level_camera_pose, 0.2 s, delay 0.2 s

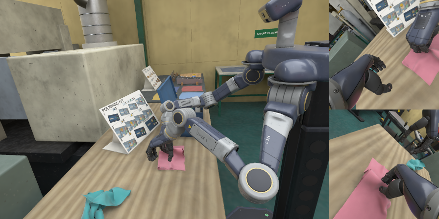R -11 561 859, 0 100 0, -12 0 -99, 0, tips 14 35 124, 22 50 125, 4 51 126, -12 48 122, -28 49 109. L -46 475 685, 0 100 0, 90 0 -43, 52, tips 15 -13 124, 21 -80 125, 4 -81 125, -12 -81 122, -27 -83 110. Base. Camera 603, -3 35 94, 100 8 0
R497640465500600500488500401000t500500500i500500500m500500500r500500500l500500500 L488619421500600500590500457052t500500500i500500500m500500500r500500500l500500500 B500500500

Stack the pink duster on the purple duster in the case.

R498633465500600499488499401000t503519493i498489495m501495496
